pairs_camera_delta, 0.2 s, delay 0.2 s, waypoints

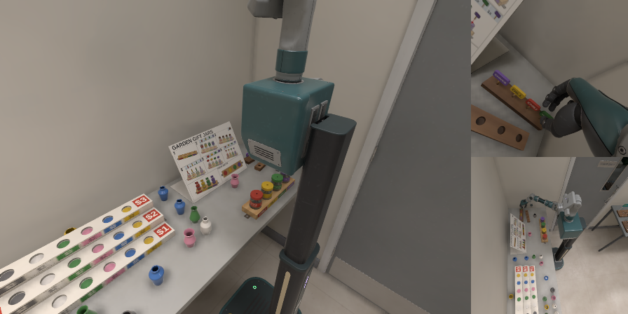R 194 -118 1418, -1 79 62, -79 -38 47, 16, tips 15 31 124, 24 62 125, 6 62 125, -10 40 66, -22 39 59. Base. Camera 780, 3 -85 -53

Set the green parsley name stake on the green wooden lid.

position x=-5 y=-13 z=+66 rotation rx=+1.3 ry=+5.1 rz=+2.3 grip=+1 thumb thumb_x=+0 thumb_y=-1 thumb_z=+0 index index_x=+0 index_y=+0 index_z=+0 middle middle_x=+0 middle_y=+0 middle_z=+0 ring ring_x=+0 ring_y=+0 ring_z=+0 little little_x=+0 little_y=+0 little_z=+0 | base forward=+0 left=+0 turn_left=+0.0
